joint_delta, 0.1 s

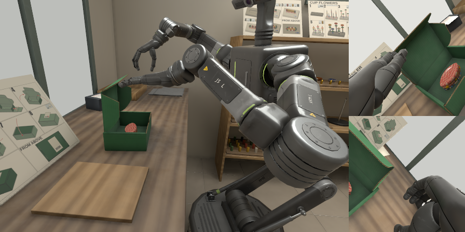R joints 138 53 -113 115 84 -63 54, 501 -194 1052, 7 1 -100, 98 18 7, 50, tips 14 15 125, 21 79 125, 4 80 125, -12 80 122, -27 82 109. L joints 61 59 -41 131 57 -65 32, 475 159 982, 32 -18 -93, -79 49 -36, 29, tips 55 -104 74, 27 -143 97, 4 -153 102, -17 -145 97, -40 -123 85. Torso joints 218. Base. Camera 454 761 1167, -10 -93 -35, -99 10 4

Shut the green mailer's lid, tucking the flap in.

R485433512449511494523501t500500500i500499500m500500500r500501500l500500500 L469568515400707611246499t500500501i500500500m500500500r500501500l500500500 B500500500
